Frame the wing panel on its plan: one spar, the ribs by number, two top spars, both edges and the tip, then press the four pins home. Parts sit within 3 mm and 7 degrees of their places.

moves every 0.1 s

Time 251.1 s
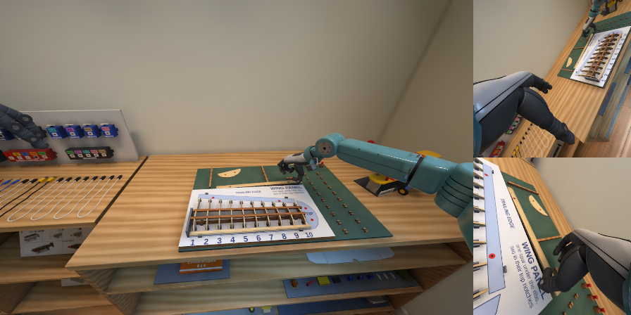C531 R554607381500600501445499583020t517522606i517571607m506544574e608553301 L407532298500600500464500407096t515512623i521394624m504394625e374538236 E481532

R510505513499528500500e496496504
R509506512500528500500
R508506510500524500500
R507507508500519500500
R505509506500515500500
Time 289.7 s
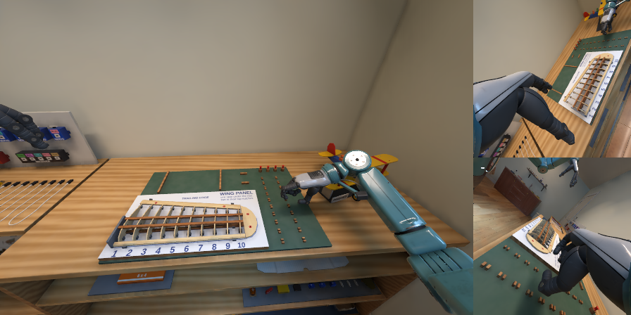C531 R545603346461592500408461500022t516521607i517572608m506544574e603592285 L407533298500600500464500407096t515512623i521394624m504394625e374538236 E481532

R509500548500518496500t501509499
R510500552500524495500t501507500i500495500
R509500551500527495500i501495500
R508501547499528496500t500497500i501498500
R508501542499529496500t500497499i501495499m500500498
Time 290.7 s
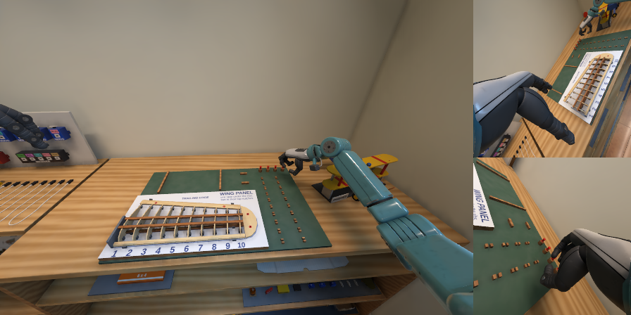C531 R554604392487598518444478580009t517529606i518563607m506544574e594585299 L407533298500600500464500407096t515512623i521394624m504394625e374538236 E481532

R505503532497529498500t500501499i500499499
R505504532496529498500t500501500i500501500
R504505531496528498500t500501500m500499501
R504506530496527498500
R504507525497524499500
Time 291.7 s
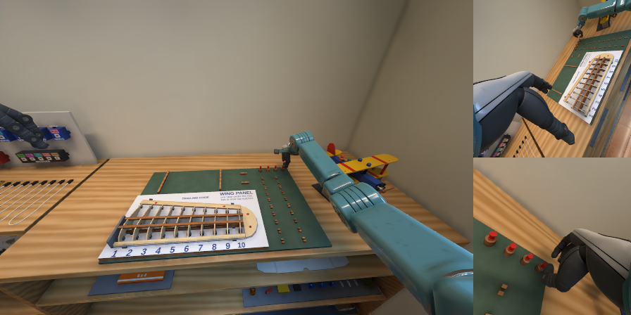C531 R558612414501599511510489599008t517531606i518563607m506543575e570576314 L407533298500600500464500407096t515512623i521394624m504394625e374538236 E481532

R500505500
R500502500500500500500
hold
hold
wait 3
R500507501
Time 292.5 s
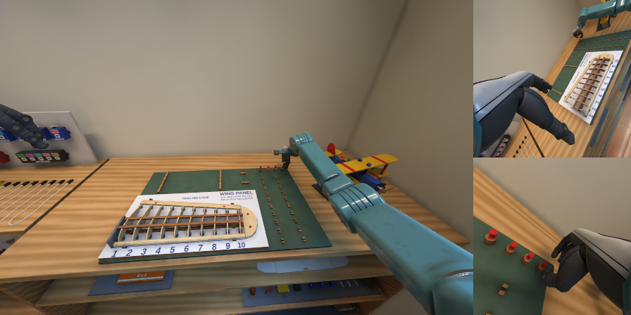C531 R558613414501599511510489599008t517531606i518563607m506543575e570576314 L407533298500600500464500407096t515512623i521394624m504394625e374538236 E481532

R500514502500501500500
R500515501
R500511501
R501506500
hold
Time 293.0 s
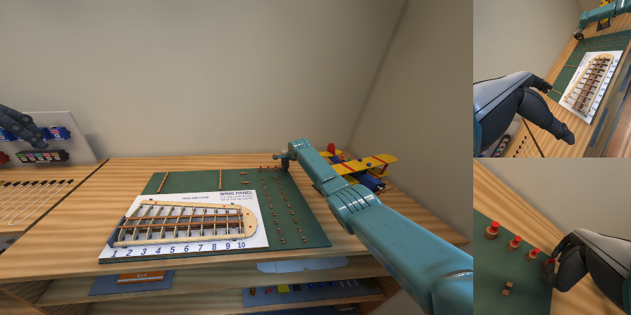C531 R558618414501599511511489599008t517531606i518563607m506543575e569577314 L407533298500600500464500407096t515512623i521394624m504394625e374538236 E481532

R500500500
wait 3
Rt500505500i500496500
hold
Ri500496500
Ri500495500
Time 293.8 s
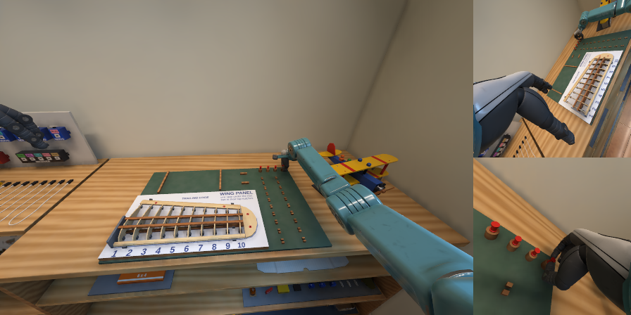C531 R558618414501599511511489599002t517535606i518560607m506543575e569577314 L407533298500600500464500407096t515512623i521394624m504394625e374538236 E481532

Rt500501500
Rt500496500i500495500
Rt500498499i500500499m500500499
Rt501502498i501499498m500500498
Rt501505498i501497498m500500497
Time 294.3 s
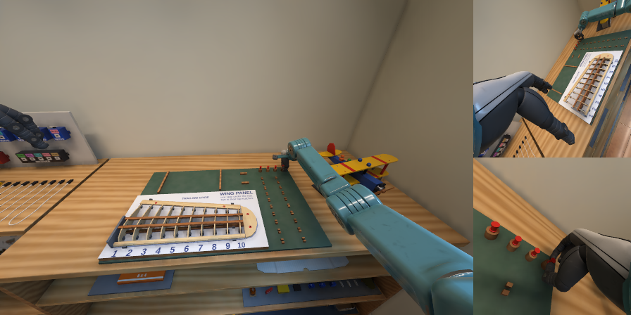C531 R558618414501599511511489599001t517534606i519556607m506543574e569577314 L407533298500600500464500407096t515512623i521394624m504394625e374538236 E481532

Rm500500497
Rm500500497
Rt500503499i500497499m500500497
Rt500504499m500500497
Ri500497499m500500497
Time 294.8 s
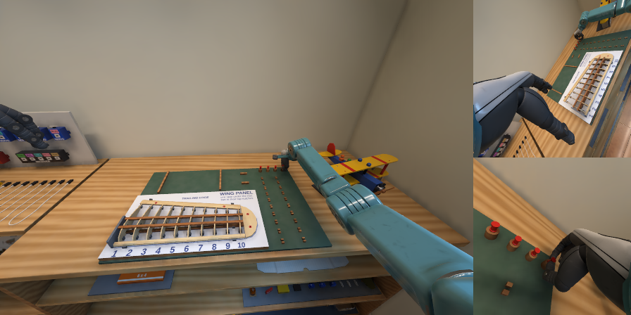C531 R558619414501599511511489599000t518535606i519555607m507543569e569577314 L407533298500600500464500407096t515512623i521394624m504394625e374538236 E481532

Rm500500497
R500498500
R500494500i501496498m500500497
R500489500
R500485500
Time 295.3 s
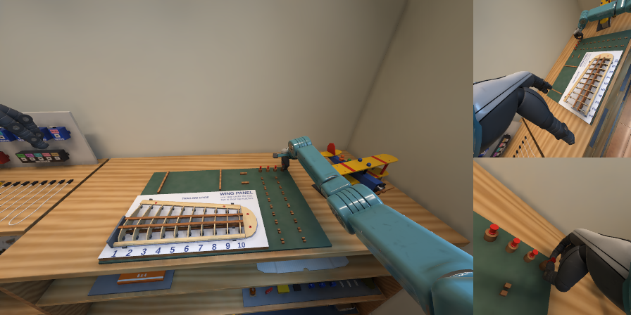C531 R558616414501599511511489599000t518535606i519555607m507543565e569577314 L407533298500600500464500407096t515512623i521394624m504394625e374538236 E481532

R496483493m500501498
R488484480500501500500
R481487465499502500500
R474489453499503500500
R470492447498503500500
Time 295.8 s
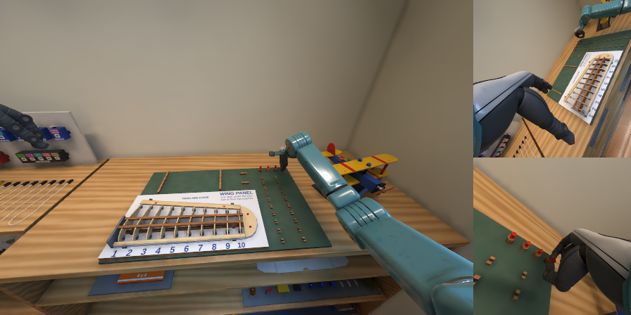C531 R551608401501599511513489599000t518535606i519555607m507544563e575585308 L407533298500600500464500407096t515512623i521394624m504394625e374538236 E481532

R469494445498503500500
R469495445498503500500
R469496445498503501500
R469497446498503501500
R469497445498503500500e490513492
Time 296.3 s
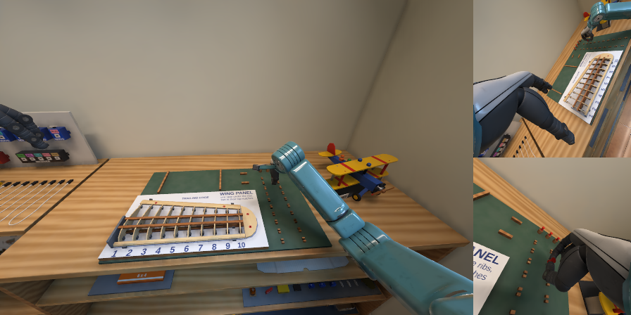C531 R535605372501600509519491598000t518535606i519555607m507544563e575596300 L407533298500600500464500407096t515512623i521394624m504394625e374538236 E481532

R473498452498503500500e489510495
R480500465498502500500e489507496
R484500474498502500500e489505497
R484498478499501500500e509484511
R485499477499501500500e528461525
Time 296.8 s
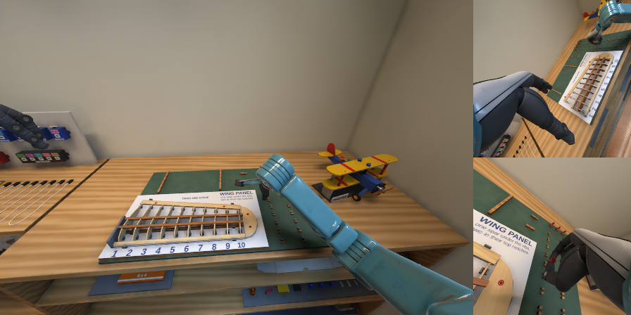C531 R523604353501600508523492597000t518535606i519555607m507544563e573598299 L407533299500600500464500407096t515512623i521394624m504394625e374538236 E481532

R486501474e530447530
R483503468498502501500e517442530
R481503464498503501500e502443528
R482505465498503500500e491453523
R484508469498502500500e484466517
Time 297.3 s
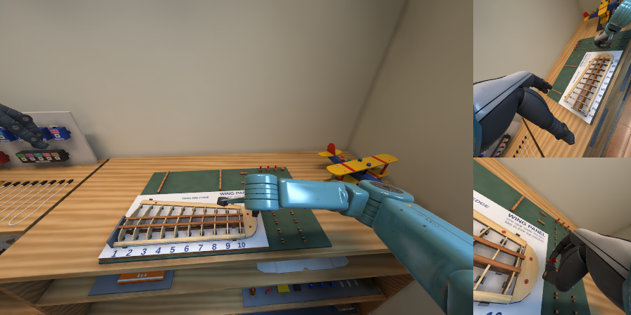C531 R514606336502600507526493596000t518535606i519555607m507544563e579570314 L407533298500600500464500407096t515512623i521394624m504394625e374538236 E481532

R490513480e488479510
R496516492e495489504
R499512499e499495501
R500505500t501505498i500497499m500501500
hold
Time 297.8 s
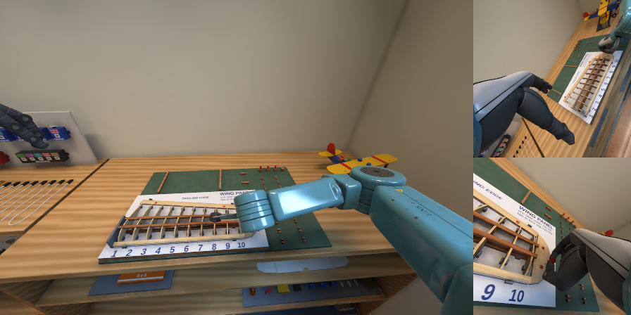C531 R512612331502600506527494596000t518535606i519555607m507545563e576564317 L407532298500600500464500407096t515512623i521394624m504394625e374538236 E481532

hold
hold
hold
R500500500500501500500
hold
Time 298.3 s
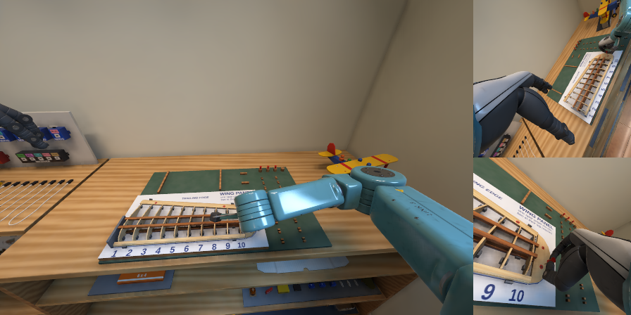C531 R512612331501600505527494596000t518536606i519555608m507545563e576564316 L407533298500600500464500407096t515512623i521394624m504394625e374538236 E481532

hold
hold
R499503500
R498507500e499497501
R499507500e499494502
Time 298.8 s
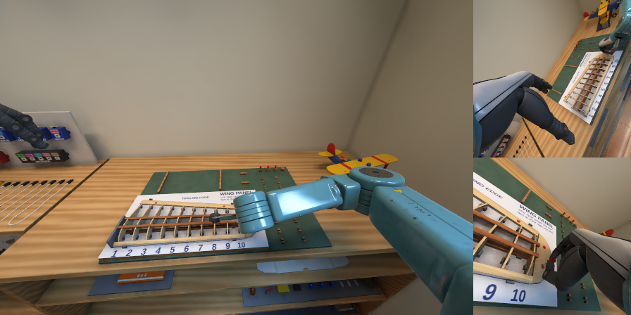C531 R511613331501600505528495596000t518536606i519555608m507545563e575564317 L407533298500600500464500407096t515512623i521394624m504394625e374538236 E481532

R500505500e499494502
R500505499e500494502
R500503500e499495501
R500502500e500498500
hold
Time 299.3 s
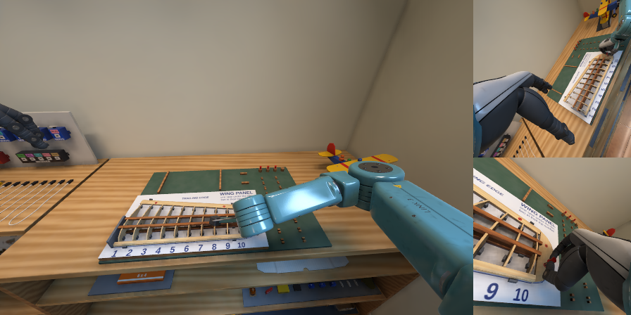C531 R511615331501600505528494596000t518536606i519555608m507545563e575562317 L407533299500600500464500407096t515512623i521394624m504394625e374538236 E481532

hold
hold
R500501499t501507496i502493496m500500501
R501501498t501511494i502489494
Rt501512493i502488493
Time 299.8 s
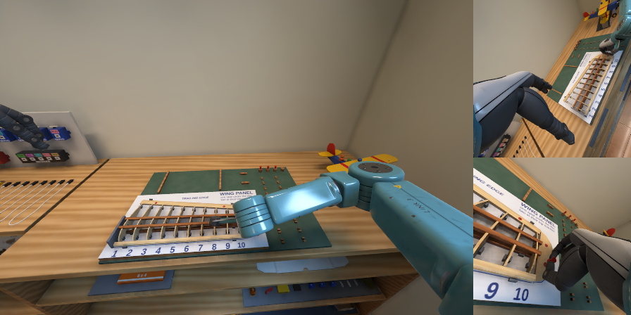C531 R512615330501600505528494596000t518536606i520555608m507545564e575562317 L407533299500600500464500407096t515512623i521394624m504394625e374538236 E481532

Rt502513493m500500499
R500502500t502513493
R500504500
R500507500i500487492
R500509500
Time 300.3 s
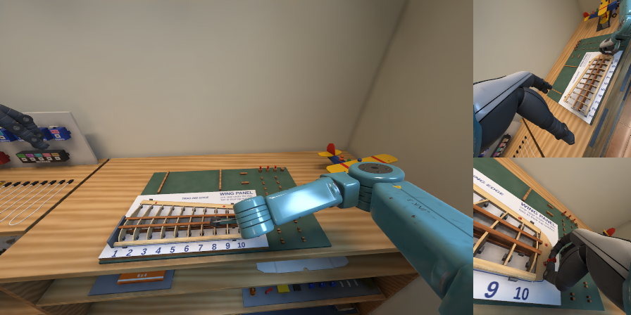C531 R512616330501600506528494596000t517536606i521555608m507545563e575562317 L407533299500600500464500407096t515512623i521394624m504394625e374538236 E481532

R500509500500500500500
R499508499
R499509500
R500507501t503508496i500493496
hold
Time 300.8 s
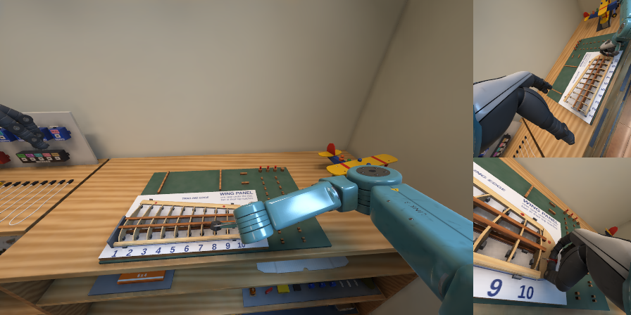C531 R511619330501600506528494596000t516537605i520553606m507545563e575564317 L407533299500600500464500407096t515512623i521394624m504394625e374538236 E481532

Rt503510496i500492496
R501505500t504511495i501491495
Rt504512495
Rt504513494i502490494
R501507500i502489494
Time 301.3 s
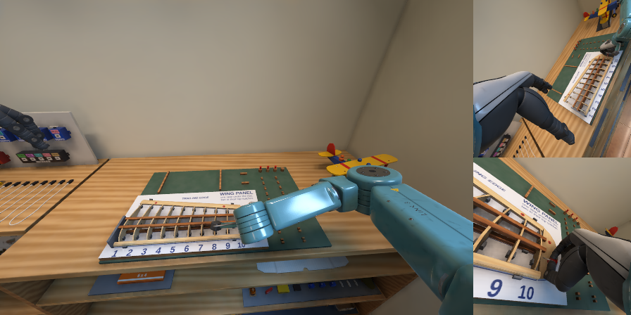C531 R511619330501600506528494596000t517537604i519553606m507545563e575564317 L407533299500600500464500407096t515512623i521394624m504394625e374538236 E481532

R501508500t504514494
hold
hold
R501509500
R501510500
R501511500t502513494
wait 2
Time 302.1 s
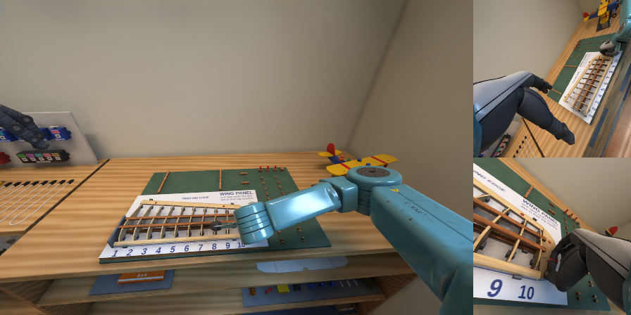C531 R511619331500600507528494596000t517537604i520553606m507545563e575565317 L407533299500600500464500407096t515512623i521394624m504394625e374538236 E481532

hold
R501512499
R501513499
hold
hold
R502514499
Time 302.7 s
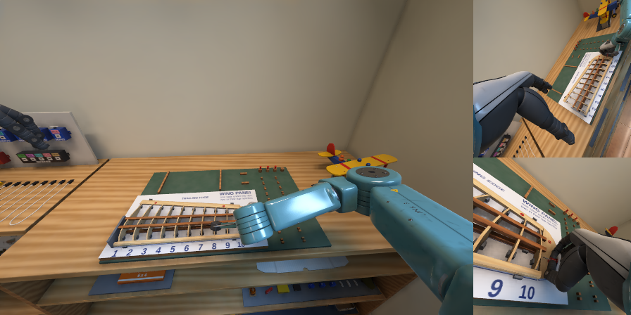C531 R511619331500600507528493596000t517538603i520554605m507545563e575565317 L407533299500600500464500407096t515512623i521394624m504394625e374538236 E481532

R502515499
hold
R502515498
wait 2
R502517498
R502518498
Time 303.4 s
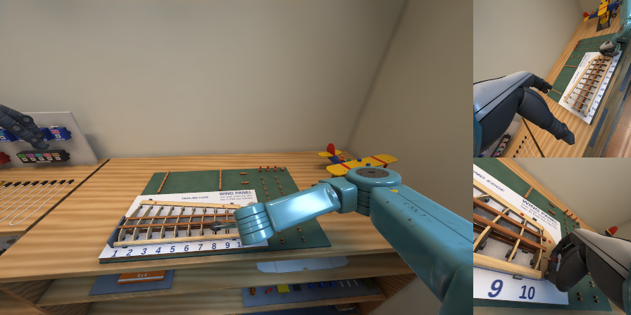C531 R511620331500600508528493596000t516538602i520554604m507545563e575565317 L407533299500600500464500407096t515512623i521394624m504394625e374538236 E481532

hold
hold
R502519498
R502520498
R502521498
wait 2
R502516498t503509499i501490498
R502511498t503508499i501492499e499500501
R503506498t503507500i501493500
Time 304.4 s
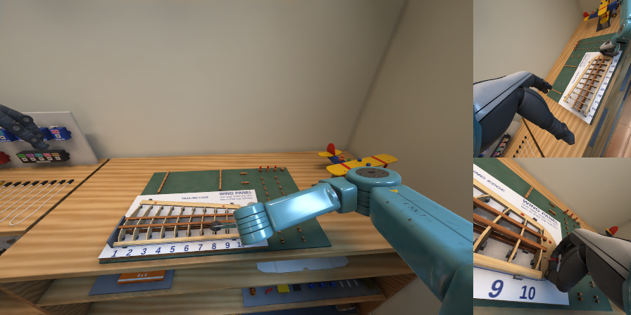C531 R511619331500600507528493596000t516538602i520554604m507545563e575564317 L407533299500600500464500407096t515512623i521394624m504394625e374538236 E481532

R502501498t503506500
R501498499i499494499
R501495500t502506498
R501491500e500492501
R500488500t501505498e499486503
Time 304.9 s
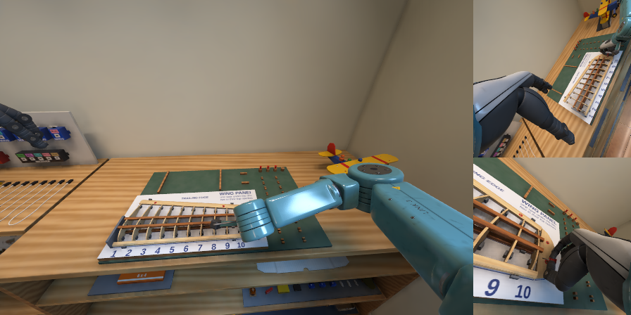C531 R512617330501600506528494596000t517537605i520555607m507545563e575562317 L407532298500600500464500407096t515512623i521394624m504394625e374538236 E481532

R500487500e498483503
R500487500e499481503
R500491500t501506497e499487502
R500497500
hold
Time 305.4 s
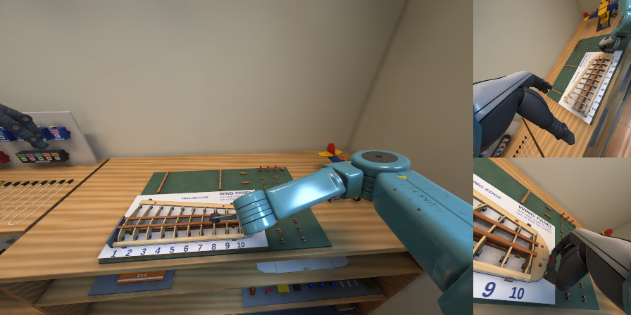C531 R512611330501600506528494596000t517537606i520554607m507545563e575555318 L407532298500600500464500407096t515512623i521394624m504394625e374538236 E481532

hold
hold
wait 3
R510500501500497500500
R520500502500494500500t500505498i500495497
R529502502500492500500
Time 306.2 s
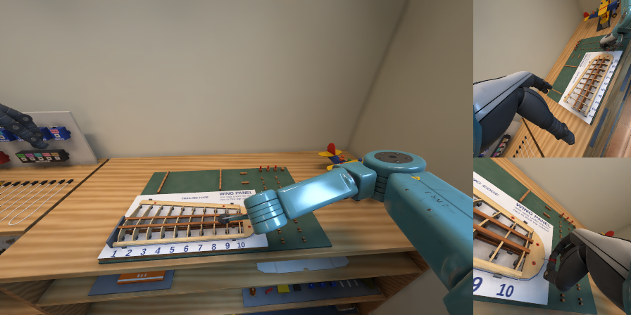C531 R517611331501600506522494597000t517537606i519554607m507545563e580555317 L407532298500600500464500407096t515512623i521394624m504394625e374538236 E481532

R533505503500491500500
R529511502500492500500
R522515502500493500500t501504498
R512517501
R504516501e503503498
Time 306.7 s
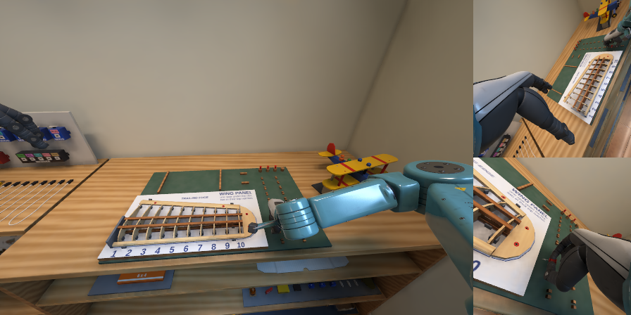C531 R529618331500600506511494599000t516536606i519554607m507545563e597556309 L407532298500600500464500407096t515512623i521394624m504394625e374538236 E481532

R500514500500500500500
R499510500
R500506499
R500502500
hold
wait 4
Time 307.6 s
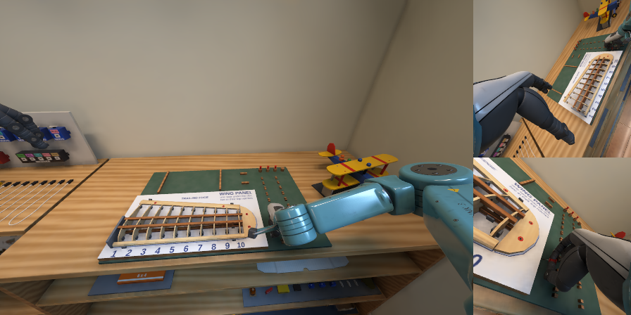C531 R529622331500600506511494599000t516536606i519554607m507545563e597557309 L407533298500600500464500407096t515512623i521394624m504394625e374538236 E481532

R498500501500499500500
R496500501
R496499501
R498498500
R499497500
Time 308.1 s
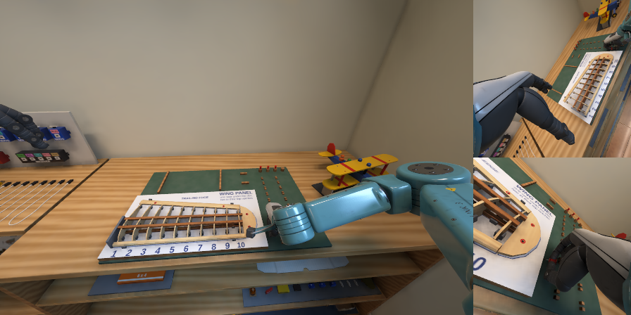C531 R527621332500600506510494599000t516536606i519554607m507545563e596557310 L407533298500600500464500407096t515512623i521394624m504394625e374538236 E481532

R498496500
R497496500
R497496500
R497497500
R496497500
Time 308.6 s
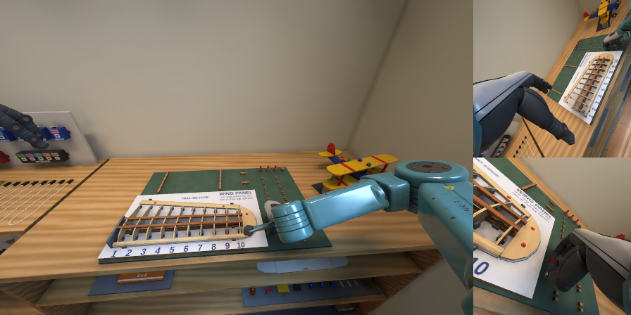C531 R526619332500600506510494599000t516536606i519554607m507545563e595556310 L407533298500600500464500407096t515512623i521394624m504394625e374538236 E481532

R496497500
R496497499
R496498499t501503498i501497498
R495498500t501502499i500498499m500499502
R495499500m500499503
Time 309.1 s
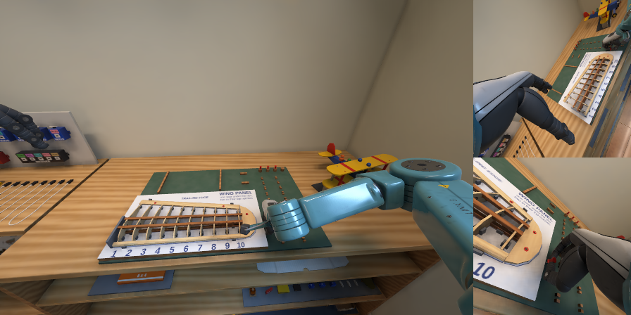C531 R523618331500600506510494599000t516535606i519555607m507545564e593556311 L407533298500600500464500407096t515512623i521394624m504394625e374538236 E481532

R496499500m500499504
R497500500
R498500500
R499500499
hold
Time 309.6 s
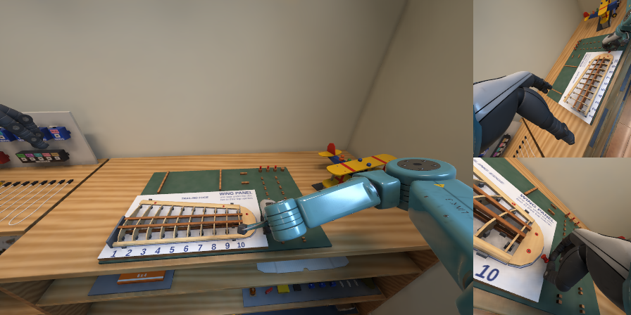C531 R522618331500600506510494599000t517537605i519553607m507544567e591556312 L407533298500600500464500407096t515512623i521394624m504394625e374538236 E481532

R501499500t501502500i500499500m500500501
R502497500t501502500i500499500
R501492500t501503501i500498501m500500507
R500493500t500504501
hold
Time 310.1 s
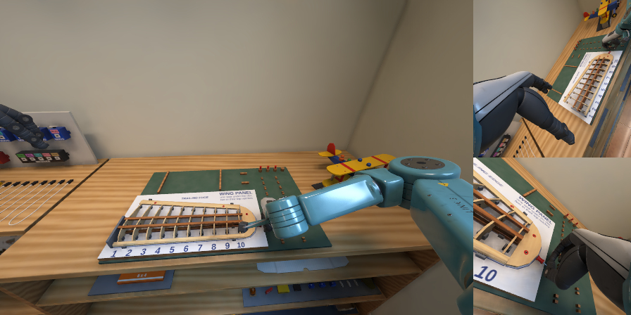C531 R523616331500600506510494599000t517540607i519552608m507544573e592555312 L407533299500600500464500407096t515512623i521394624m504394625e374538236 E481532

Rt500500499
R500500500500500498500t500500499
R498498500498501492500t501497500i500502499
R496496501497502486500t500493500i499508499
R495495501496503483500t500491502i498511500
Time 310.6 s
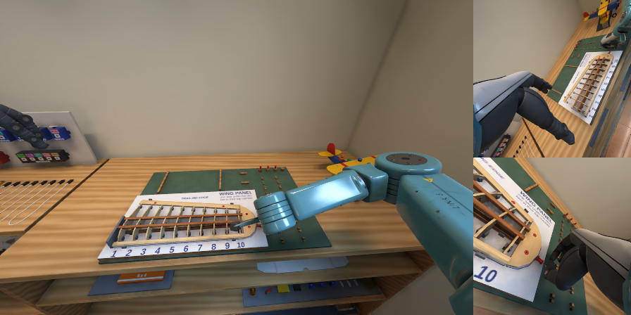C531 R522614331514599503511496599000t518536606i519556607m507544574e586555315 L407533298500600500464500407096t515512623i521394624m504394625e374538236 E481532

R496496500496503482500i499509500e463487514
R496497500496503482500t500496500e462482512
R496497501497503482500e462483509
R496499501496502483500e463485506
R496501501496502483500e462486504
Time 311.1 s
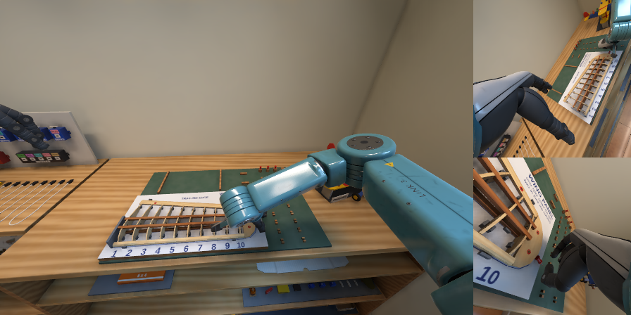C531 R521613331545589494515499599008t517530607i518563607m507544574e566547320 L407533299500600500464500407096t515512623i521394624m504394625e374538236 E481532

R496502501496503483500e462489502
R496502500497503483500e462491500
R496503500497502483500e462493498
R497504501497502485500e468496497
R498502501498502491500e480497497
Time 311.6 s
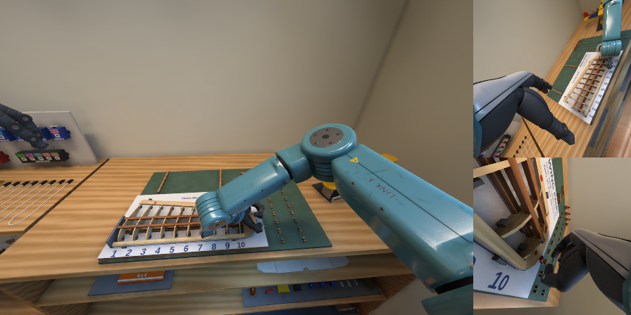C531 R521614331569571487520499598008t517530607i518563607m507544574e546543320 L407532298500600500464500407096t515512623i521394624m504394625e374538236 E481532

hold
hold
hold
hold
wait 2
R500506500500499500500
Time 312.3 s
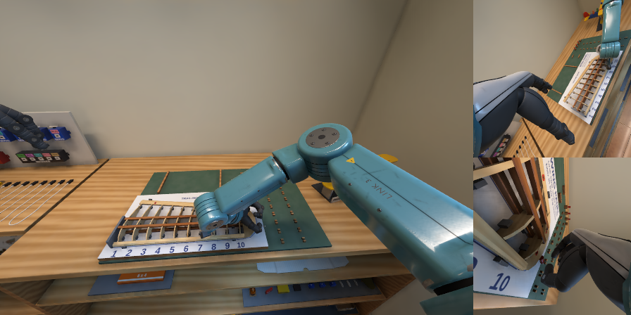C531 R520614331569571486520499598008t517530607i518563607m507544574e544542320 L407533299500600500464500407096t515512623i521394624m504394625e374538236 E481532

R500512500e497503500
R500512500e494500499
R499507500500500501500e495497499
R499504500e497498499
R500503500
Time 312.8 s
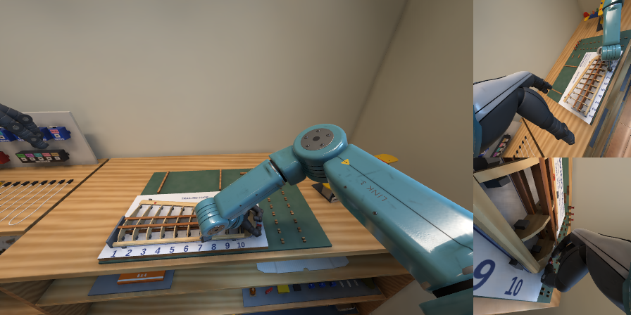C531 R520618331569571487519500598008t517530607i518563607m507544574e542543319 L407533299500600500464500407096t515512623i521394624m504394625e374538236 E481532

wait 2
Rt501500500
hold
Rt501503500i500498500
Rt501505500i500496500
hold
Ri501495500
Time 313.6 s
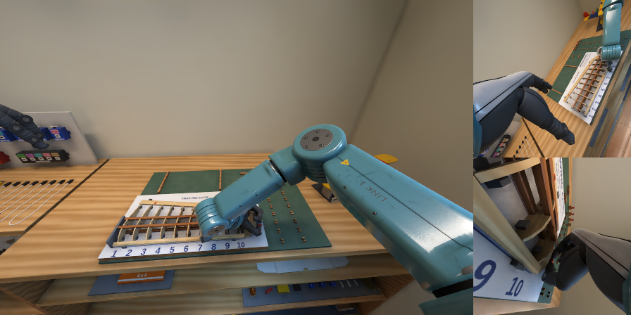C531 R520619331569571487519499598004t517534606i518561608m507544574e542543319 L407533299500600500464500407096t515512623i521394624m504394625e374538236 E481532

Ri501495500
hold
Rt500502500i500495500
R500502499t500502500i500495500
Rt500502500i501495500
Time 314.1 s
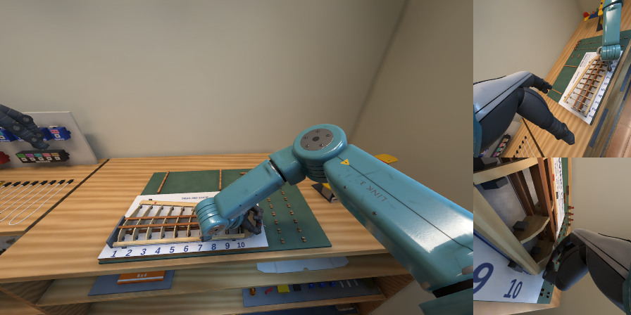C531 R520618332569571487519499598000t517536607i518557609m507544574e542543319 L407533299500600500464500407096t515512623i521394624m504394625e374538236 E481532

Rt500498500i500497500
Rt500500499i500497498
Rt501503498i501495497m500500497
Rt501505497i501494496
Ri501494497m500500497
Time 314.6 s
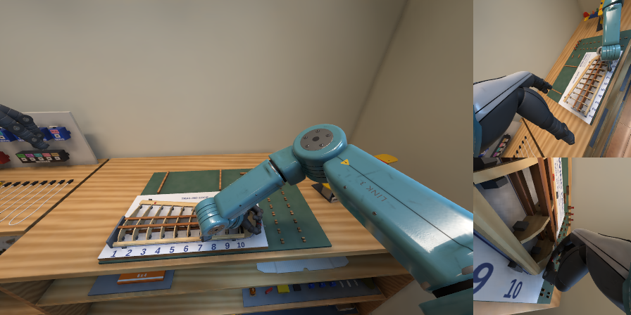C531 R520618332569571487519499598000t518536606i519556608m507544571e542543319 L407533299500600500464500407096t515512623i521394624m504394625e374538236 E481532

Rm500500497
Rm500500497
Rm500500497
hold
R500499499m500500497
R500496499
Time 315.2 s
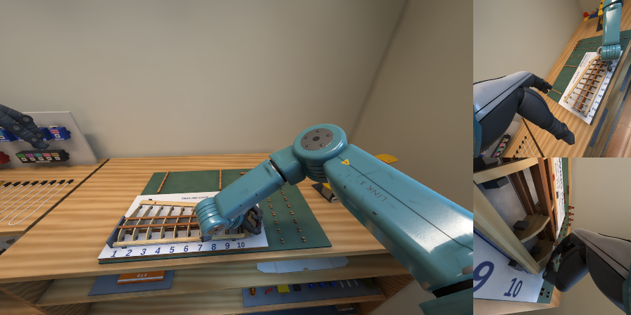C531 R520618331569571487519500598000t518535606i519556608m507544566e542543319 L407533299500600500464500407096t515512623i521394624m504394625e374538236 E481532

R500492499t500504498i501495498m500500497
R500489500t500503499i500497499m500501498
R500489500t500502499m499500500
R500491500m500500502
R500495500
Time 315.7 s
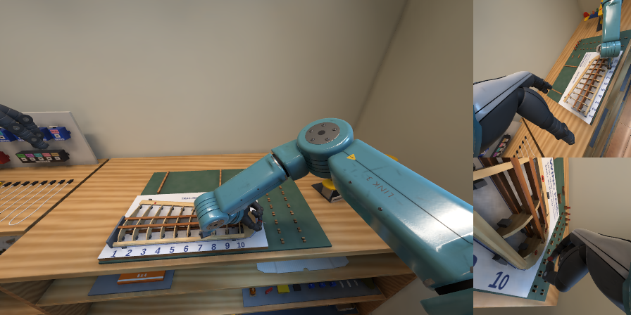C531 R520613331569571487519500598000t518535606i519555608m507544565e543540319 L407533299500600500464500407096t515512623i521394624m504394625e374538236 E481532

R500498500m500500502
hold
hold
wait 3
R500498500500498507500e508489500
R500497500499496514500
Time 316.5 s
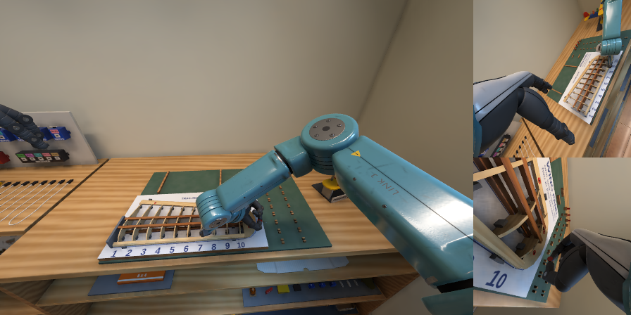C531 R520613331564576488517501599000t518535606i519555608m506544567e545538319 L407533299500600500464500407096t515512623i521394624m504394625e374538236 E481532

R501496500499496518500
R500497500499496518500t500503499m500500501
R499497500499496518500
R498497500499496518500
R498497500499496518500e533494496
